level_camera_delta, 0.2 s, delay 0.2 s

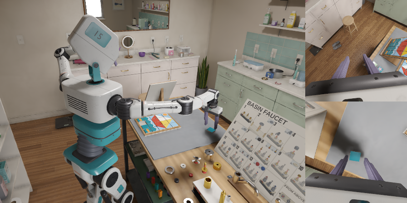R 413 794 1221, 11 99 12, -70 -1 72, 64. L -320 480 1631, 18 87 47, 93 0 -36, 55. Base. Camera 850, 0 45 89, 100 -1 0

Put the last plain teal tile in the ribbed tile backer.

R508503500500503498500 L500500500500500500500 B500500500
